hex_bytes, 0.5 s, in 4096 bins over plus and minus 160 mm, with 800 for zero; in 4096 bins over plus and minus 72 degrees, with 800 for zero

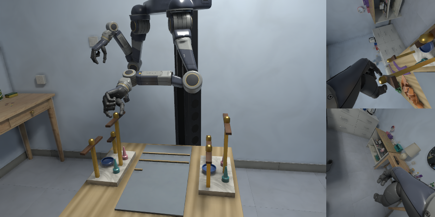R -419 211 1530, 0 100 0, -84 0 -54, 30, tips 15 24 125, 24 70 126, 7 69 125, -10 40 66, -21 39 59. L -217 347 909, 31 44 -84, 94 0 34, 16, tips 15 -25 124, 15 -69 125, 6 -43 74, -10 -40 66, -21 -39 60. Base. Camera 605, -2 34 94, 100 5 0

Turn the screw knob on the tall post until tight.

800800800800800800AEF800800800800800800800800800800800800800800800800800800800800800FFF8017A98018118597F9800800800800800800800800800800800800
